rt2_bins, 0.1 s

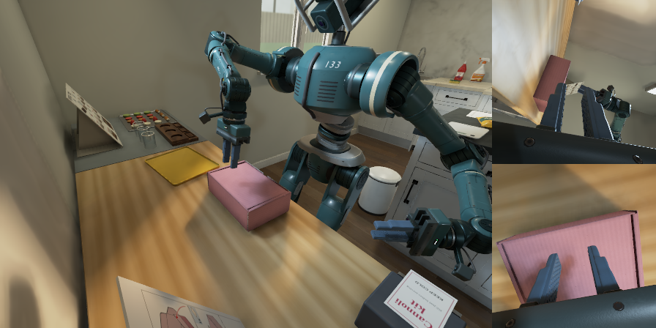R 476 13 157, 14 2 -99, 0 -100 -2, 35. L 306 397 95, 73 -67 -7, 11 1 99, 21. Base. Camera 780 526 481, -51 -71 -49, -82 57 1

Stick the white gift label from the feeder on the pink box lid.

0 128 128 128 128 128 128 174 124 146 125 128 125 135 206 128 128 128
